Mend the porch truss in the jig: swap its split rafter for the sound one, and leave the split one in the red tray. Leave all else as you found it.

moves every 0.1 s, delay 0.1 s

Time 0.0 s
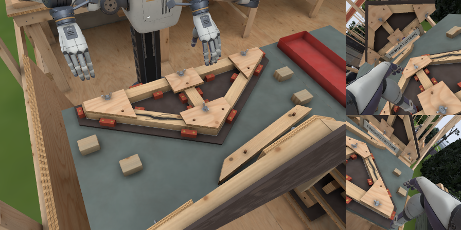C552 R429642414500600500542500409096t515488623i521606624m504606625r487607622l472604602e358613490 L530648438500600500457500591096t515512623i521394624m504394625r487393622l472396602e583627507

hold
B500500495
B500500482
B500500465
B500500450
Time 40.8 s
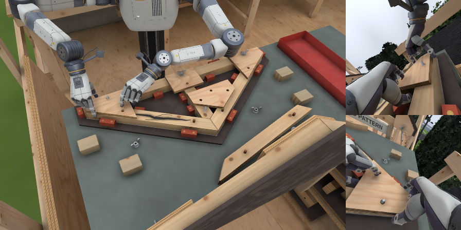C552 R426690408517599503514500401055t515499625i515594626m506544574r490540566l478539559e354629488 L459690411463582456553557563032t515486625i515421625m506456574r490460566l479461560e567666478

Rt500503500i500496500
Rt500496500i500496500
Rt500503500
Rt500509500i500494501m500500498r500500498l501500498
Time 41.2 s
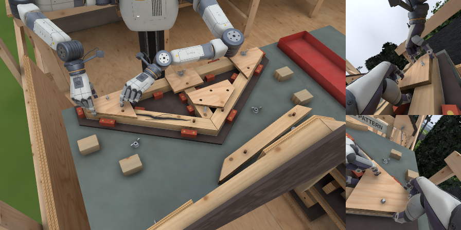C552 R426690408517599503514500401049t515502625i515589625m506544574r490540566l478539559e354629488 L459690411463582456553557563032t515486625i515421625m506456574r490460566l479461560e567666478

Rt501512500i501492501m500500497r500500497
Rt501509500m500500497l501501497 L499500500
Rt501509500i501490500m500500497r500500497 L497500498e498497498
Rm500500497r500500497l501500498 L494500497e494497496
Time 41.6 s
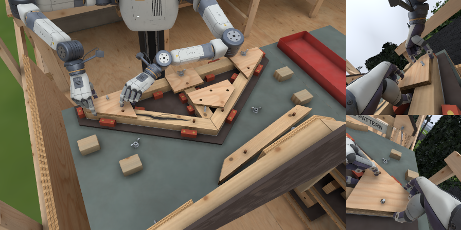C552 R426690408517599503514500401046t515506625i515589626m506544571r490540563l479540557e354629488 L458690411463582456553557563032t515486625i515421625m506456574r490460566l479461560e566666478

Rm500500497r500500497l500500498 L492500497e492499496
R500498500m500500497r500500497l500500498 L492499497e493500497
R500492500 L496493498e496495497
R500486500m500500497r500501497l500501498 L499486499e500489497
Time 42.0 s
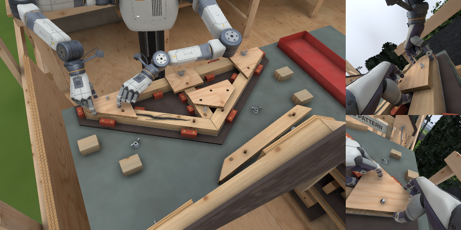C552 R426689408517599503514500401046t515505625i515588626m506544567r490540560l479540554e354629488 L455690410463582456553557563032t515486625i515421625m506456574r490460566l479461560e564665476

R500481500 L500481501e501486497
R501479501500499500500m500500497l500501498 L501480502e502487498
R506482503500495500500 L505482508500496500500e503493500
R513486505500490500500m500501498r500501499l500501499 L510486515500490500500e506502503
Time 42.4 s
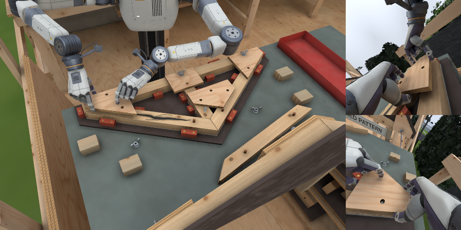C552 R427681409517599503517500401046t515505625i515588626m506544563r490541557l478541552e354626489 L456681411464582455551557564033t515486625i515421625m506456574r490460566l479461560e565660476

R520492508500485500500 L516492524500485500500t501499499e507509505
R526497511500482499500 L520497530500482500500e505512505
R529500513500480499500r499501499 L522500533500479500500e502514504
R529499512500480500500 L521500533500479500500e496511501
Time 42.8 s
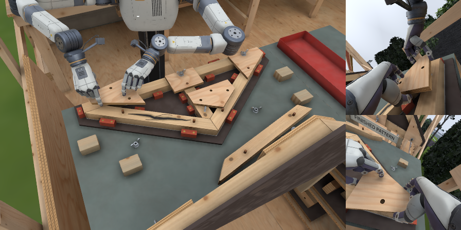C552 R437679413516598507540500408046t515505625i515588626m506545562r490542556l478542551e356626486 L464679422476582448534557574033t515486624i515421625m506456574r490460566l479461560e567665478

R530500513500479500500 L520500533500479500500e491508498
R531501513500479499500 L520501533500479500500
R530502513500480499500e513501487 L518502532500479499500t500498501
R529504512500482500500 L516504529500481499500
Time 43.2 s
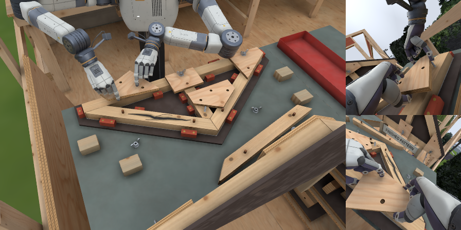C552 R448679418514598511563500422046t515505625i515588626m506545562r490542556l478542551e361627481 L472679434490582443513558580033t515486624i515421625m506456574r490460566l479461560e562668477

R520509509500487500500 L511510520501486499500
R511515505501493500500 L507516511501492500500
R504518502 L502518504t501499500
R501517501500499499500 L500518501500499499500
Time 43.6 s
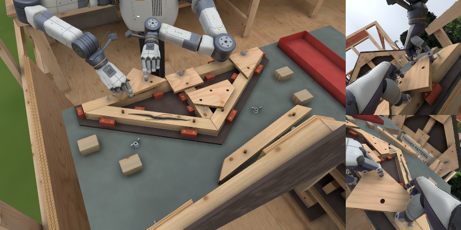C552 R455684421511598514574501433046t515505625i515588626m506545562r490542556l478542551e364629478 L477685441499582443500557582032t515485625i515421625m506456574r490460566l479461560e558673477

R500515501 L500516500e501504502
R500513500 L500514501
R500508500
L500503500
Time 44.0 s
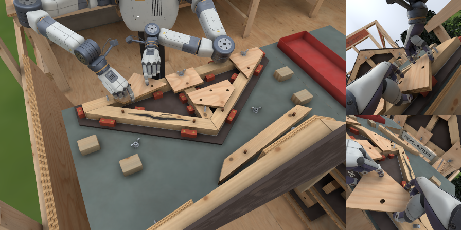C552 R455689422512598513575500434046t515505625i515588626m506545562r490542556l478542551e364632478 L477690442500582443500557582032t515486625i515421625m506456574r490460566l479461560e559675478

hold
Lt499501500
R500500500500500501500t501507500i500493500r500501500
Rt500502500i500498500r500501500
Rt500499500i500501500r500499500
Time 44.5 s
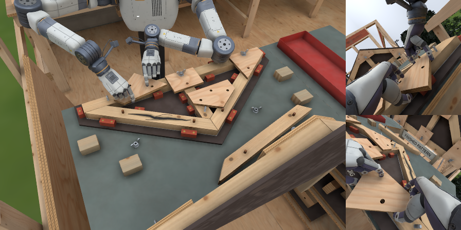C552 R455690422511598513575501434048t515504624i515590626m506545562r490542556l478542551e364632477 L477690441500582443500557582032t515486625i515421625m506456574r490460566l479461560e559675478

Rt500497500i500503500r500499500
Rt500495500i500505500
Rt500492500i500507500m500499505r500500503l501498502
Rt500494500m500499506r500499504l501497503
Rm500500507r500499507l501498506
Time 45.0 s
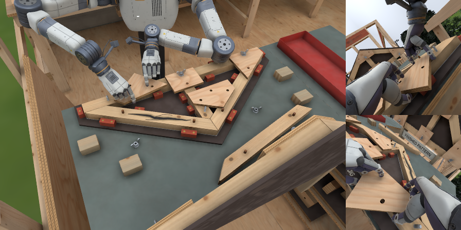C552 R455690422511598513575501434059t515497624i515597626m506544566r490541559l479540553e364632477 L477690441500582443500557582032t515486625i515421625m506456574r490460566l479461560e559675478

R500499500m500500506 L500500501
R500495500m500500505r500500504l500500503 L503500507
R500488500m500499504r500500502l500500502 L506497513
R500480500r500500502l500500502 L506484511
